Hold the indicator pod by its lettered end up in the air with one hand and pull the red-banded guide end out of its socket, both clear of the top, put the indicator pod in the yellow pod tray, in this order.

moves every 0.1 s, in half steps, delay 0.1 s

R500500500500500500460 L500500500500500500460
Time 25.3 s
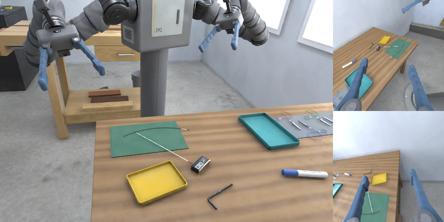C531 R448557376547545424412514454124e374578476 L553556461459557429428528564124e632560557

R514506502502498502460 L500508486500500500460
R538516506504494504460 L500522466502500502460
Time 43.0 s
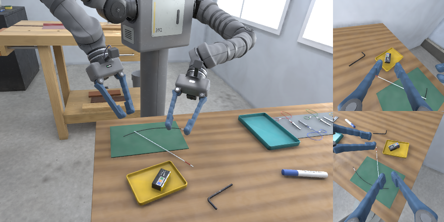C531 R477592392546581462436500423018e392482443 L514592376469557424408500538038e588552490

hold
hold
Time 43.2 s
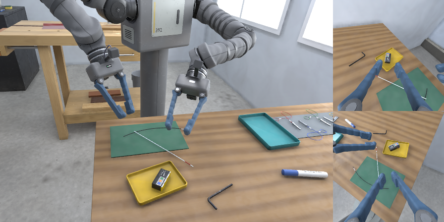C531 R477592392546581462436500423018e392482443 L514592376469557424408500538038e588552490

hold
hold
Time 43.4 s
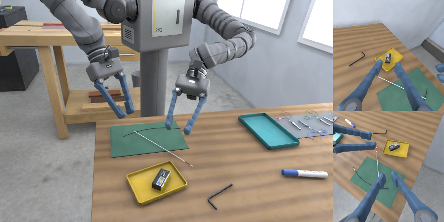C531 R477592392546581462436500423018e392482443 L514592376469557424408500538038e588552490

done
